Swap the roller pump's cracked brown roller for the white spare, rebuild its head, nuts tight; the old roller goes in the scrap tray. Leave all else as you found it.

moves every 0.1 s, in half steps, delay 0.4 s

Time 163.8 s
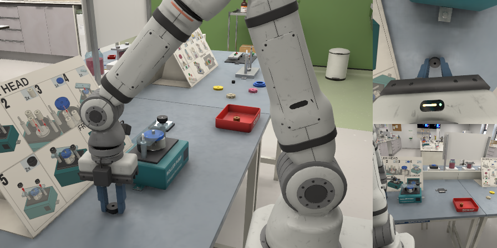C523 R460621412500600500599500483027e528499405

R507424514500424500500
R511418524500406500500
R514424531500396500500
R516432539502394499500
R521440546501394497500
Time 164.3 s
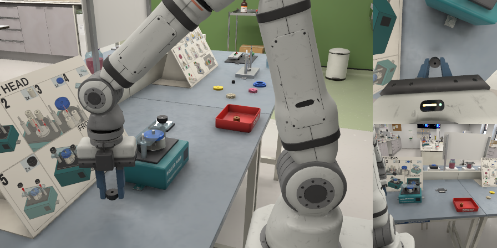C523 R460610413500600500599500510027e533497405

R523446551501394497500
R526454559499394498500
R528460566500394500500
R530472572500402500500
R532484569502412499500
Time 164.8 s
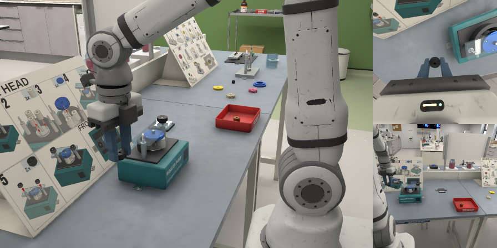C523 R465592422500600500550500587027e546494404

R524502553502436499500
R517516534502460499500
R508520516502480499500
R502514506
R500506500
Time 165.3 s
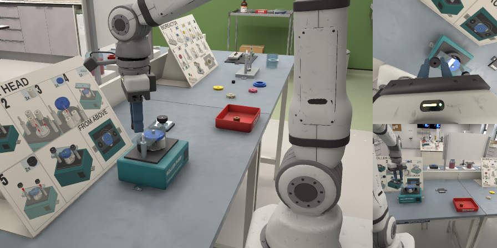C523 R472584440500600499466500594027e552494405

hold
hold
R500500500
R500500500500502500500
R500504500500512500500
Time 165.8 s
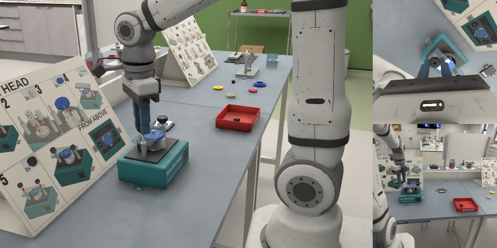C523 R474587443500600500454500589027e552494406

R500506500500524500500
R498508501500538500500
R500510500500552500500
R500510500500568500500
R500510500500580500500
R500510500500592500500
R500508500501600502500
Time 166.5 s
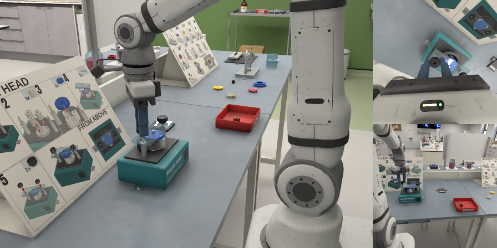C523 R474589443500600500474500597027e551494406

R500506500501606502500
R500504500500610500500
R501504502500610500500
R501504502500610500500
R501504502500610500500
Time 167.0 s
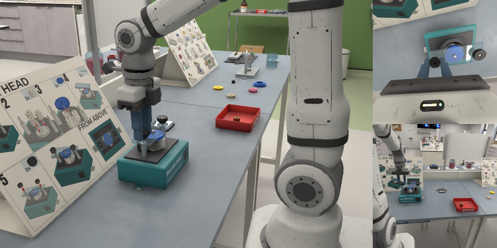C523 R474591443500600500552500586027e550494406

R501504502500612500500
R500504500500612500500
R500502500502610499500
R500502500502610499500
R500502500501610502500
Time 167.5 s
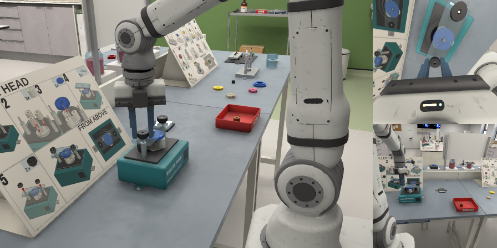C523 R474591443500600499600500492027e550494406

R500502500501610502500
R500502500502610499500
R500502500502612499500
R500502500502604499500
R500502500503566501500
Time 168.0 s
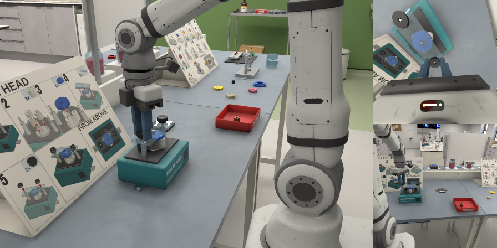C523 R474591443500600499546500411027e550494406

R500502500503526501500
hold
hold
R500502500500498500510
R500502500500498500508
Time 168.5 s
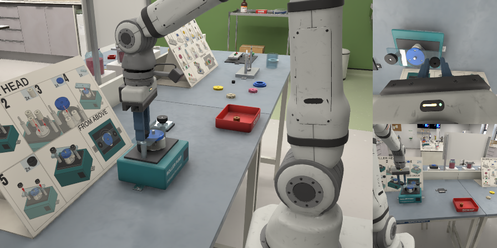C523 R474591443500600500478500402027e550494406

hold
R500500500502500499500
R500500500502492499500
R500498500500450500500
R500496500500404500500
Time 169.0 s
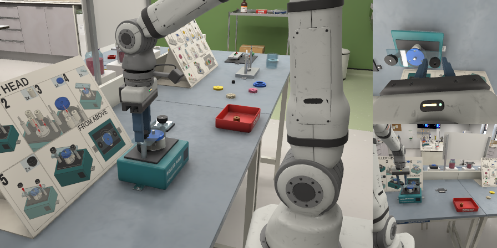C523 R474592443500600499478499402037e550494406

R500496500500382500500
R500498500500378500500
R500500500499378498500
R500500500499378498500
R500500500500376500500
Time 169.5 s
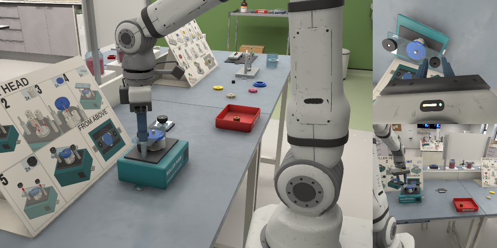C523 R474591443500600500524500403035e550494406

R501500502500376500500
R500500500499378498500
R500500500499378498500
R500500500500376500500
R500500500498376501500
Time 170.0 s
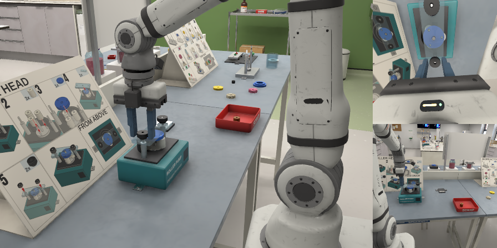C523 R474591443500600500600500490035e550494406

R500500500499378498500
R500500500499378498500
R500500500500376500500
R500500500500376500500
R500500500500378500500
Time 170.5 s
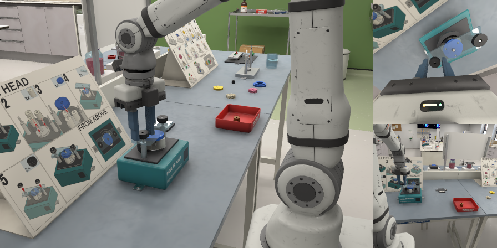C523 R474591443500600500561500579035e550494406

R500498500500378500500
R500498500500378500500
R500500500500378500500
R500500500499376498500
R500500500499376498500
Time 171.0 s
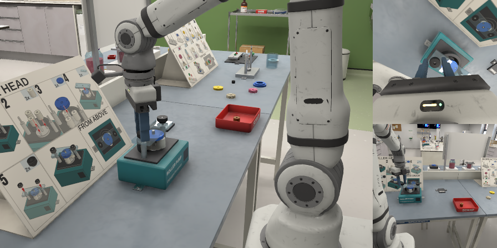C523 R474591443500600500456500590035e550494406

R500500500500378500500
R500500500500378500500
R500500500500378500500
R500500500500386500465
R502500499500426500500
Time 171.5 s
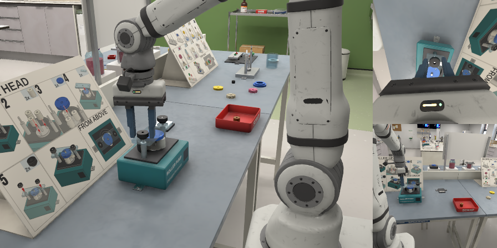C523 R474591443500600500401500488035e550494406

hold
hold
R498500501500500500500
hold
hold
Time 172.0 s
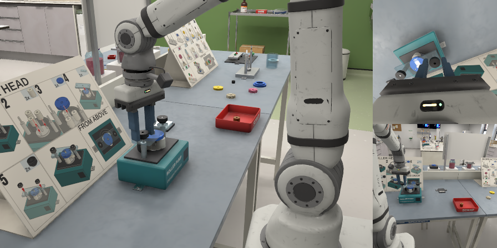C523 R474591443500600500437500422035e550494406

R500500500
R500500500500508500500
R500500500500550500500
R500500500500594500500
R500500500500618500500
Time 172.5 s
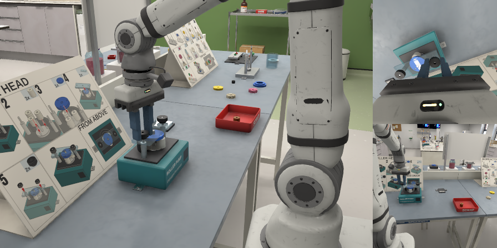C523 R474591443500600500437500422027e550494406

R500500500501622502500
R500500500501624502500
R500500500501624502500
R500500500501622502500
R500500500501622502500
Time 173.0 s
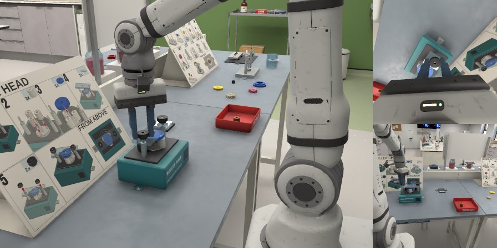C523 R474591443500600500402500479027e550494406

R500500500501624502500
R500500500503624501500
R500500500503622501500
R500500500503622501500
R500500500502624499500
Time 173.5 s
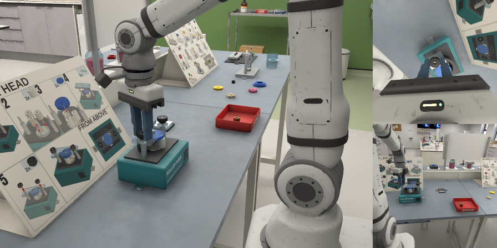C523 R474591443500600499448501585027e550494406

R500500500502624499500
R500500500502622499500
R500500500502622499500
R500500500502622499500
R500500500502624499500
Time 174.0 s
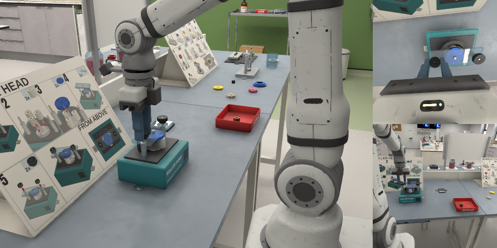C523 R474591443500600499544501590027e550494406

R500500500502624499500
R500500500502622499500
R500500500502622499500
R500500500500624500500
R500500500500624500500
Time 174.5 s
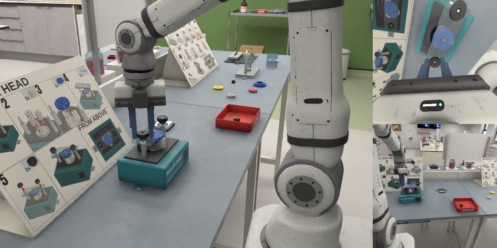C523 R474591443500600499600500499027e550494406

R500500500500624500500
R500500500500622500500
R500500500500614500500
R500500500500574500500
hold
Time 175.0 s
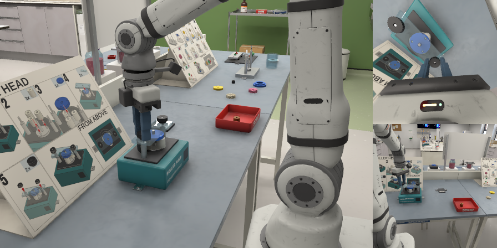C523 R474591443500600500532500405027e550494406

hold
R500500500500500500500
R500500500500500500510
R500500500500500500508
hold
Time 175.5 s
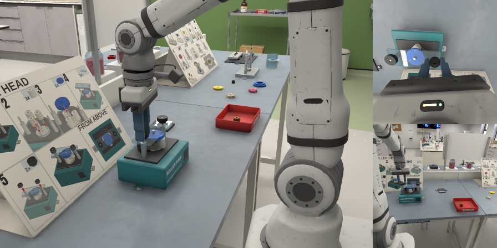C523 R474591443500600500478500402027e550494406

hold
R500498500500492500500
R500498500500450500500
R500500500500406500500
R500500500500382500500
R500500500500378500500
R500500500500376500500
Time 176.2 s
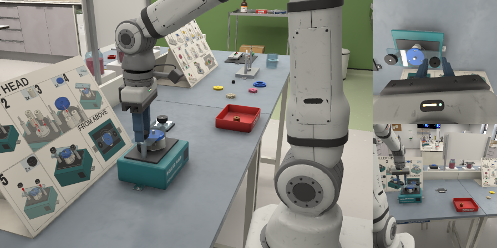C523 R474591443500600500480500402035e550494406

R500500500500376500500
R500500500500378500500
R502498499499378498500
R502498499499378498500
R500500500500376500500
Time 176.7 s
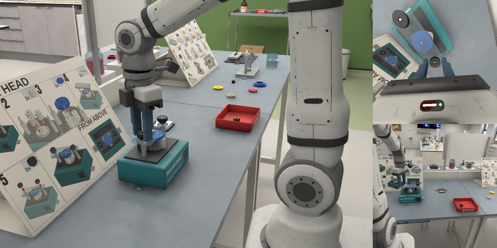C523 R474591443500600500572500430035e550494406

R501500502500376500500
R501500502500378500500
R500500500499378498500
R500500500499378498500
R500500500500376500500
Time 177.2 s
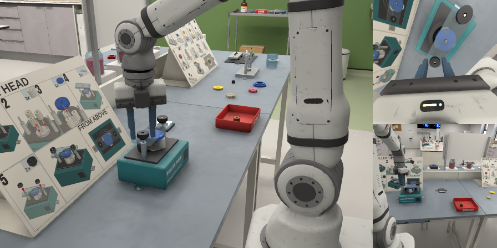C523 R474591443500600500589500545035e550494406

R500500500500376500500
R500500500500378500500
R500500500500378500500
R500500500500378500500
R500498500499376498500
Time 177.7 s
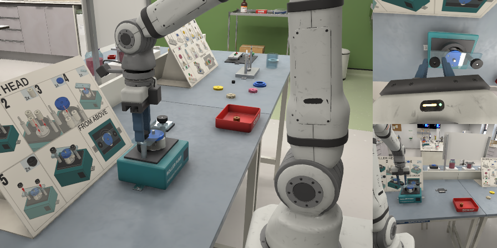C523 R474591443500600500499500600035e550494406

R500500500499376498500
R500500500500378500500
R500500500500378500500
R500498500500376500500
R500500500500376500500
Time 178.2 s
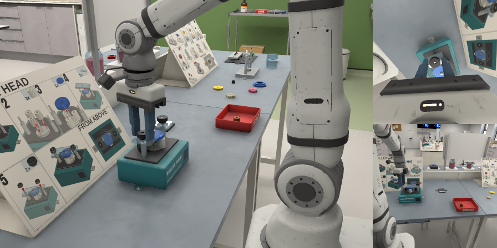C523 R474591443500600500415500552035e550494406

R500500500500386500465
R500500500500428500500
hold
R500500500500496500500
R500500500500508500500
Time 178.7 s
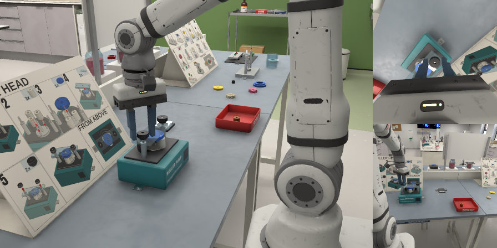C523 R474591443500600500416500446035e550494406

R500500500500550500500
R500500500500594500500
R500500500500618500500
R500500500501622502500
R500500500501624502500
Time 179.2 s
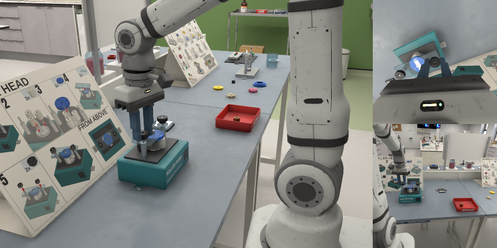C523 R474591443500600500433500426027e550494406

R500500500500624500500
R500500500501622502500
R500500500501622502500
R500500500500624500500
R500500500500624500500
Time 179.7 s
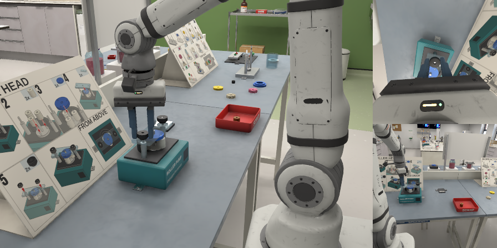C523 R474591443500600500403500524027e550494406

R500500500503622501500
R500500500502622499500
R500500500502624499500
R500500500503624501500
R500500500503622501500
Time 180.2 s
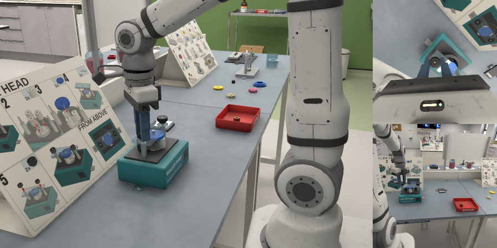C523 R474592443500600499479501598027e550494406

R500500500502622499500
R500500500500622500500
R500500500500624500500
R500500500500624500500
R500500500500624500500
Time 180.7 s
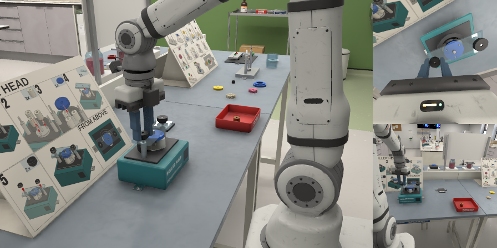C523 R474592443500600500579500562027e550494406

R500500500500622500500
R500500500502622499500
R500500500502624499500
R500500500500624500500
R500500500500622500500
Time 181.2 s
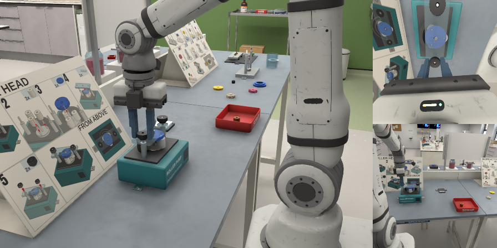C523 R474592443500600500590500456027e550494406

R500500500500614500500
R500500500500574500500
hold
hold
hold
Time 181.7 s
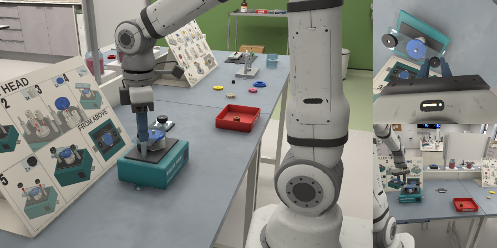C523 R474592443500600500511500401027e550494406

R500500500500500500510
R500500500500500500508
hold
hold
R500498500500474500500
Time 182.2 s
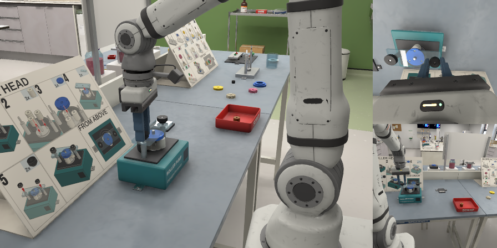C523 R474592443500600499478499402027e550494406

R500498500500426500500
R500500500500390500500
R500500500500378500500
R500500500500378500500
R500500500500378500500
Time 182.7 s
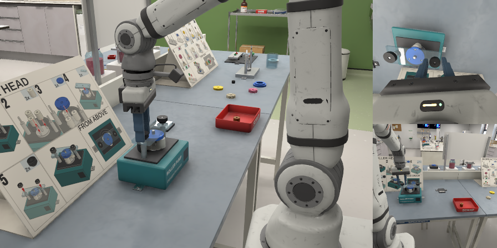C523 R474592443500600500492500400035e550494406

R500500500500378500500
R500500500500376500500
R500500500499376498500
R500500500499378498500
R500500500499378498500
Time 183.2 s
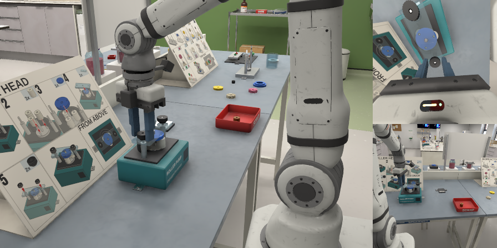C523 R474592443500600500585500448035e550494406

R503498501500378500500
R501498502500376500500
R500500500500376500500
R500500500499378498500
R500500500499378498500
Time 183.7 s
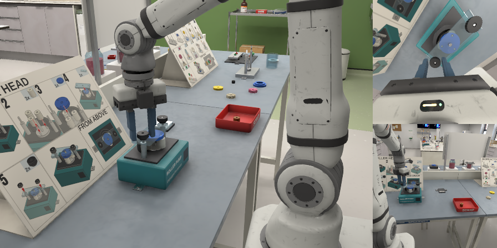C523 R474592443500600500584500554035e550494406

R500500500499378498500
R500500500500376500500
R500500500500376500500
R500500500500378500500
R500500500500378500500
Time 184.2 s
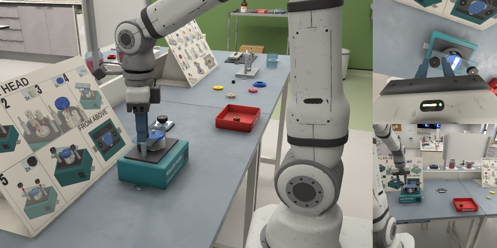C523 R474592443500600500488500599035e550494406

R500500500500378500500
R502498499499376498500
R500500500499376498500
R500500500500378500500
R500500500500378500500
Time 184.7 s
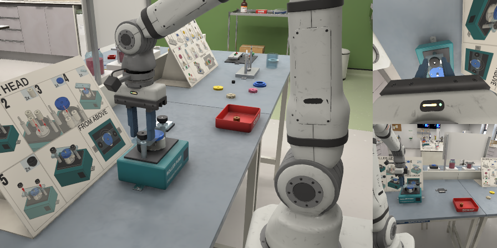C523 R474592443500600500402500522035e550494406

R500498500500404500465
R500500500500452500500
hold
hold
R500500500500500500500
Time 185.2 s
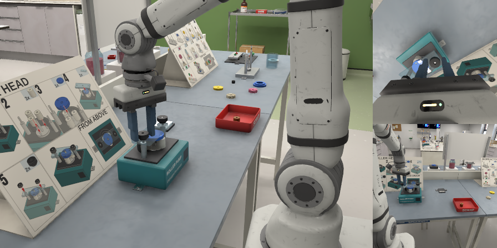C523 R474592443500600500433500426035e550494406

hold
R500500500500526500500
R500500500500574500500
R500500500500610500500
R500500500500622500500
R500500500501622502500
